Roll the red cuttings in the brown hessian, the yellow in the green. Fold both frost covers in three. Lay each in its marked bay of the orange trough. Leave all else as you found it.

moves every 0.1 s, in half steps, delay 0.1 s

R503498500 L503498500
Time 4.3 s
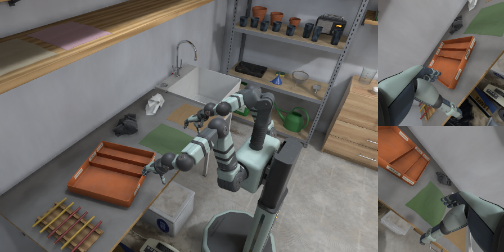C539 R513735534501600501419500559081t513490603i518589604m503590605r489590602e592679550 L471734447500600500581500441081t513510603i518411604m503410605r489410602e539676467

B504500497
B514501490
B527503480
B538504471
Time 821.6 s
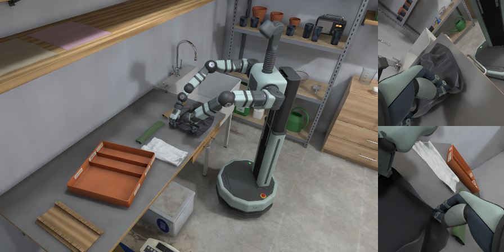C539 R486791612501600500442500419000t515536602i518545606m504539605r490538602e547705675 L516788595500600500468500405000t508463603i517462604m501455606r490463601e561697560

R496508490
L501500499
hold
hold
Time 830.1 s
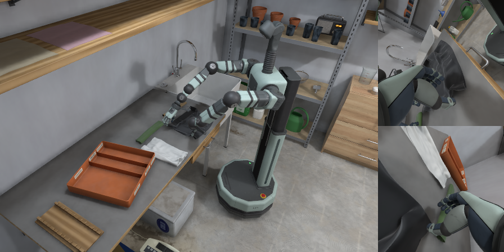C539 R476788614481598511438496421045t512510604i518568605m503569605r490569602e547705669 L516783588481597512474506404046t512490605i518432605m503432605r490431602e566691548

R504506504 L507510504499498499500
R504506504 L506510503
R501506504 L504508501
R503508503 L504508501
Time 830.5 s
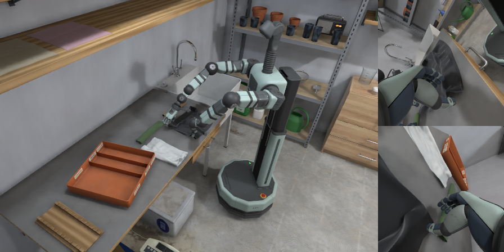C539 R476789614481598511438496421045t512510604i518568605m503569605r490569602e547706669 L517785588482598511474506403046t512490605i518432605m503432605r490431602e566692549

R504508501 L504510501
R503508503 L504510501
R503508503 L503510503
R504508501 L503510503
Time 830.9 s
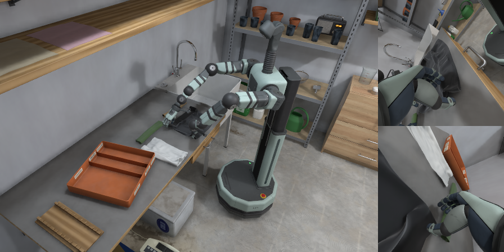C539 R476792614481598511438497421045t512510604i518568605m503569605r490569602e547708669 L517788588481598511475506403046t512490605i518432605m503432605r490431602e565694549

R501508501 L503510503
R501510501 L503510500
R504510501 L503508500
R504510501 L501508501
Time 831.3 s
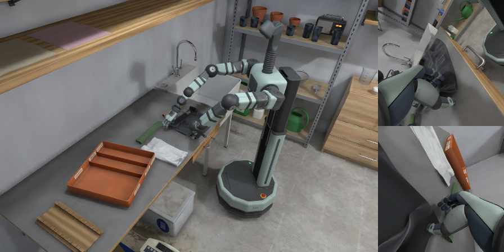C539 R476794614481598511438497421045t512510604i518568605m503569605r490569602e548710668 L517791588482598511474506403046t512490605i518432605m503432605r490431602e565696549

R503508503 L501508501
R504504501
R504500501
hold
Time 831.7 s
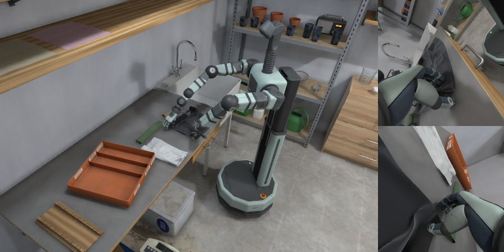C539 R476795614481598511438497421045t512510604i518568605m503569605r490569602e548711667 L517792588481598511474506403046t512490605i518432605m503432605r490431602e564697550

R503498503501500499500
L503500503
hold
hold
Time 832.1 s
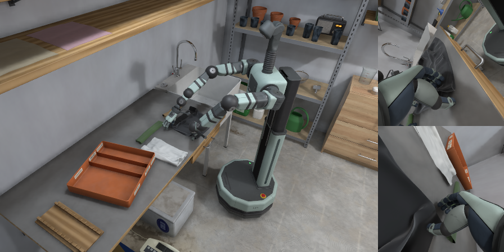C539 R476795614482598511438497421045t512510604i518568605m503569605r490569602e548711667 L517792588481598511474506403046t512490605i518432605m503432605r490431602e564697550

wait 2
R503502503 L503500500
R503504503 L501502501
R503504503 L501504501
R503506503t501500500
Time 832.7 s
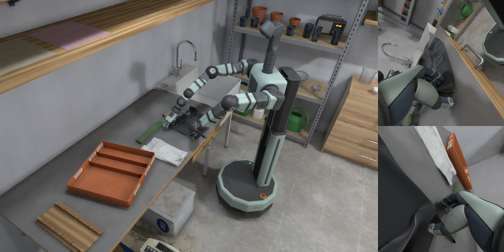C539 R476796614482598511438497421045t512510604i518568605m503569605r490569602e548712667 L517792588481598511474506403046t512490605i518432605m503432605r490431602e564697550

hold
Lt501500499
R500506503
L501504501
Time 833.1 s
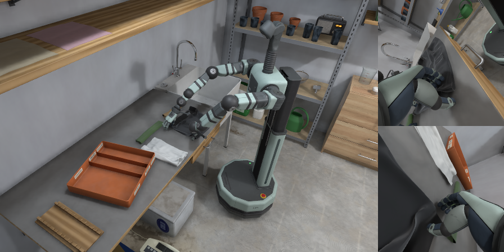C539 R476796614482598511438498421046t512510604i518568605m503569605r490569602e548713666 L517792588481598510475505403046t512490604i518432605m503432605r490431602e564698550

R503506503 Lt501499500
hold
Rt501501501
Lt501499501
Rt502501501
L501504501
R503508506t501503500i500498500m500498500r500498500 Lr500503500
Rt501506499i499496500r500495500 L503506503t501493500i500504500m500502500r500506500
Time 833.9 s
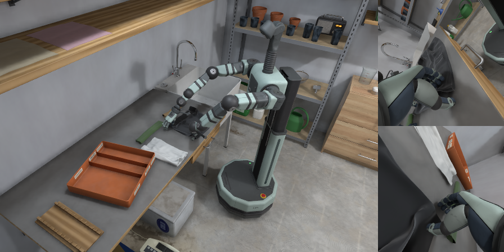C539 R476796614482598511438498421045t512510605i518568605m503568605r490568602e548713666 L517792588481598510475505403046t512490605i518432605m503432605r490431602e564698550

R504508507t500499500i500499500m500499500r500499500 L503506506t501483498i499509499m500504500
R504506507t500502500i500497500m500497500r500497500 L504504507t502471493i499516497m500508498
R504506507t501505500i500495500m500495500r500496500 L506504509t503469492i499515497m500509498r500503500
R506506509i500495500 L504502507t504472490i500516496m500512498r500506500
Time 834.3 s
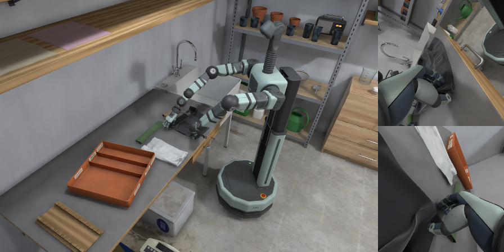C539 R476796615482598512438498421040t512512604i518564605m504565605r490564603e548712667 L517793589481598510475506403012t513467600i517446603m503439604r490437602e564698550

R506506509i500495500m500495500r500495500 L503500506t503481491i500514496m501511498r500508500
R504506507t500504500i500497500m500495500 L503502506t501491497i500509498r500508500
R504506507t500504500i500495500m500495500r500495500 L503502506t500495498m500505500r500507500
R504506507t500504500m500496500 L504504507t500498500i500507499m500503501r500506500
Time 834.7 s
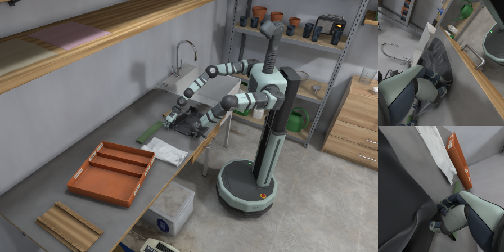C539 R477796616482598512438498421030t512516604i518558605m504559605r490559603e548711668 L518793590481598511475506403000t515460599i517450603m504448603r490446602e564698550

R504506507t500504500i500495500m500495500r500495500 L504504507t500496499i500508498
R503506509t501504500m500496500 L504504507t500496500m500503500r500503500
R503504509t501507500i500495500m500495500r500495500 L506506506t501488495i500512496m500505498r500503500
R503504509m500496500 L507506507t501486494m500506498
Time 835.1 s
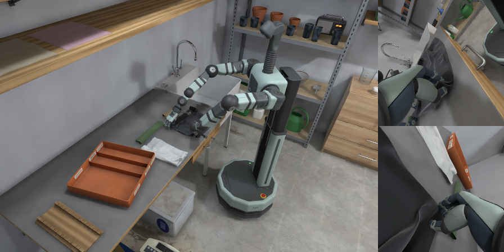C539 R478796616482598511438498421022t512519604i518554605m504554605r490555603e547711669 L518793590481598511475506403000t514462600i517451604m504450604r490450602e564698551

R503506509t501510498i500494498m500497499r500494500 L507506507t502480489i499516493m500507497r500502500
Rt502524492i499486495m500493497r500494500 L507506507t502479488i499517492m500507497r500502500
R503504506t504535483i499480491m500489495r500494500 L507506507t503478487i499518492m500507497
R503504506499498501500 L504504507t504478487
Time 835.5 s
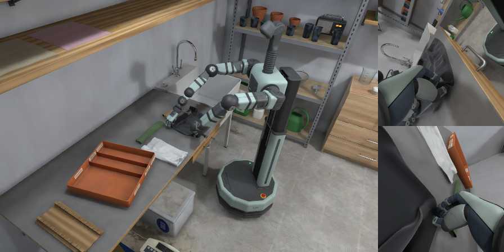C539 R478796617482598512438498421001t513533601i517545603m504548604r490548603e547710670 L519793591481598511474506403000t512461600i514451604m503452603r490453602e564697551

Rt504524487i500484493m500492497r500497499 L504504507m501507497r500501500
R503502506r500498499 Li500519491m501507497r500501500
R503504506t504525486i500482492m501493497r500497500 Lt503477486i499519491r500502500
Rt504526486i501481492m501492497r500497500 Lm500507497
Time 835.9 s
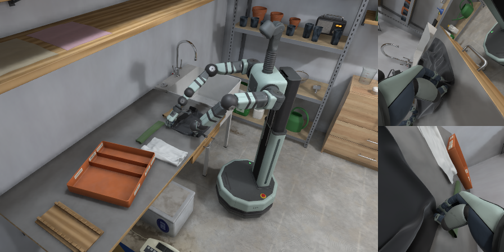C539 R478796617481598511439497421000t513534601i515545604m503545603r490544602e547710671 L518793592481598511475506403000t514461600i517451604m504453603r490454602e564697551

R503506506t504526485i500480491m501491497r500497500 L506504503i499520491
Rt504527485r500497500
Rt504528484i499479490m501491496r500497500
Rm501491496r500497500 Lt503476486m501508497
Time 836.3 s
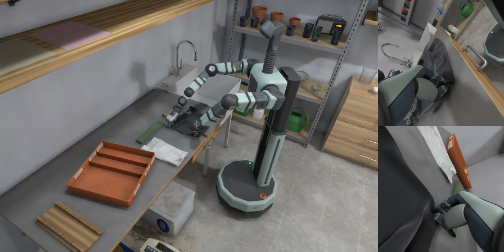C539 R478796618481598510439496421000t513535602i518544605m503543604r489541602e547710671 L518793592481598511475506403000t515461600i518451605m503453604r490456602e564697551

Rt504529483i498478489m501490495
Lr500501500
Ri498478489 Li498521490
R506508506 Lt502475485m500509495
R507502504m500490495 L506500503r500501500
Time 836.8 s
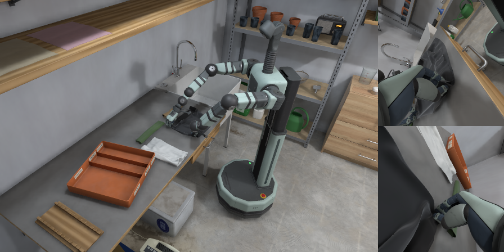C539 R478796618481598510439496421000t513534603i518544605m504542604r489538602e547710671 L518793592481598511475506403000t515461601i518451605m504453604r490456602e564697551

R507496504t504531482i497478488 L506494503
R506486503 L506486503i498522490
R503474503i497477488 L504478501m501508496
R503468500500502500500t504528485i497479490 L503474500
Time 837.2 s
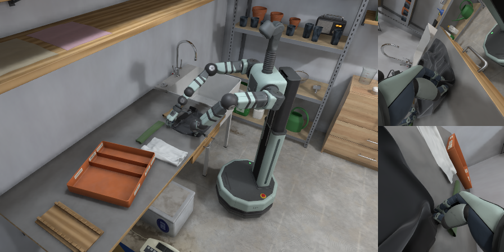C539 R478795618481598511439497421000t513535603i519544606m503542605r489538602e547708672 L519792592482598511474506404000t515460601i518450605m503454604r490457602e564695551

R504472501t503521490i497483492m501493496 L503476500500502500500i498523489m501508496r500501500
R503476500t502514495i498487495m501495498 L501482501
R501484501 L500488500
L501492501t502475484
